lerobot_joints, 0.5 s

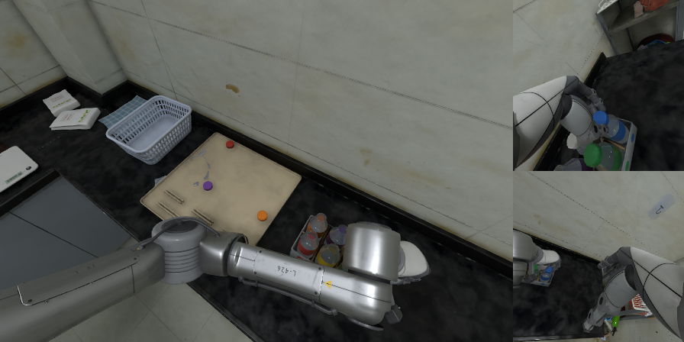R joints 81 56 -44 100 -113 96 -126, 631 -152 1206, 0 0 -100, 100 0 0, 104, tips 9 -10 133, 25 112 135, 7 113 135, -11 113 131. L joints 52 18 -45 83 31 -70 33, 753 1 905, 2 -3 -100, -91 42 -3, 25, tips 15 -27 133, 26 -66 135, 7 -70 135, -11 -47 60. Torso joints 745. Base. Camera 451 71 1470, 33 50 -80, 81 -58 -3
{"right_j1.pos": 81.4, "right_j2.pos": 56.4, "right_j3.pos": -43.8, "right_j4.pos": 100.3, "right_j5.pos": -113.0, "right_j6.pos": 96.5, "right_j7.pos": -125.8, "right_grip.pos": 100, "right_thumb_x.pos": 8.8, "right_thumb_y.pos": -9.9, "right_thumb_z.pos": 133.1, "right_index_x.pos": 24.9, "right_index_y.pos": 112.2, "right_index_z.pos": 134.9, "right_middle_x.pos": 6.5, "right_middle_y.pos": 112.7, "right_middle_z.pos": 135.3, "right_ring_x.pos": -11.4, "right_ring_y.pos": 113.1, "right_ring_z.pos": 131.3, "left_j1.pos": 51.9, "left_j2.pos": 18.3, "left_j3.pos": -45.0, "left_j4.pos": 82.8, "left_j5.pos": 30.9, "left_j6.pos": -69.7, "left_j7.pos": 32.9, "left_grip.pos": 25, "left_thumb_x.pos": 14.7, "left_thumb_y.pos": -26.7, "left_thumb_z.pos": 133.5, "left_index_x.pos": 26.2, "left_index_y.pos": -66.4, "left_index_z.pos": 135.4, "left_middle_x.pos": 6.6, "left_middle_y.pos": -70.3, "left_middle_z.pos": 135.2, "left_ring_x.pos": -10.6, "left_ring_y.pos": -46.8, "left_ring_z.pos": 60.3, "t1.pos": 745.2, "forward.pos": 0.0, "left.pos": 0.0, "turn_left.pos": 0.0}

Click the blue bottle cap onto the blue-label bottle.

{"right_j1.pos": 81.4, "right_j2.pos": 56.4, "right_j3.pos": -43.8, "right_j4.pos": 100.3, "right_j5.pos": -113.0, "right_j6.pos": 96.5, "right_j7.pos": -125.8, "right_grip.pos": 100, "right_thumb_x.pos": 8.8, "right_thumb_y.pos": -9.9, "right_thumb_z.pos": 133.1, "right_index_x.pos": 24.9, "right_index_y.pos": 112.2, "right_index_z.pos": 134.9, "right_middle_x.pos": 6.5, "right_middle_y.pos": 112.7, "right_middle_z.pos": 135.4, "right_ring_x.pos": -11.4, "right_ring_y.pos": 113.0, "right_ring_z.pos": 131.4, "left_j1.pos": 50.8, "left_j2.pos": 17.7, "left_j3.pos": -45.6, "left_j4.pos": 81.2, "left_j5.pos": 29.9, "left_j6.pos": -67.6, "left_j7.pos": 32.6, "left_grip.pos": 10, "left_thumb_x.pos": 10.2, "left_thumb_y.pos": -49.7, "left_thumb_z.pos": 126.5, "left_index_x.pos": 23.9, "left_index_y.pos": -54.5, "left_index_z.pos": 131.4, "left_middle_x.pos": 6.4, "left_middle_y.pos": -59.2, "left_middle_z.pos": 131.1, "left_ring_x.pos": -10.6, "left_ring_y.pos": -46.2, "left_ring_z.pos": 60.4, "t1.pos": 745.2, "forward.pos": -0.1, "left.pos": 0.0, "turn_left.pos": 0.0}
